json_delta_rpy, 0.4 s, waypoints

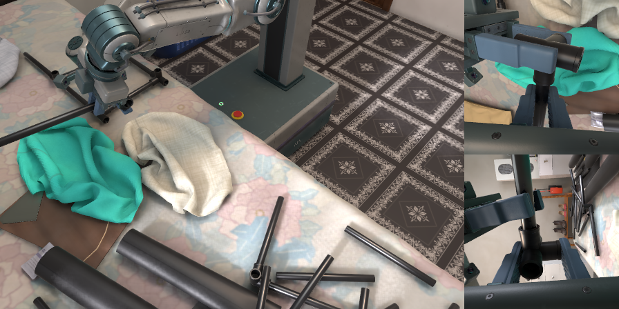R 663 153 215, 15 99 1, 3 0 -100, 43. L 718 142 228, 17 -41 -90, 17 91 -38, 15. Camera 914 726 744, -45 -44 -78, -70 71 0

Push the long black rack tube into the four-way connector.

{"right": {"position": {"x": 4.5, "y": -0.6, "z": 0.6}, "rotation": {"roll": -0.5, "pitch": 0.2, "yaw": -0.5}, "grip": 0.30}, "left": {"position": {"x": -3.5, "y": 0.4, "z": -0.5}, "rotation": {"roll": 11.6, "pitch": -1.3, "yaw": 0.4}, "grip": 0.00}}
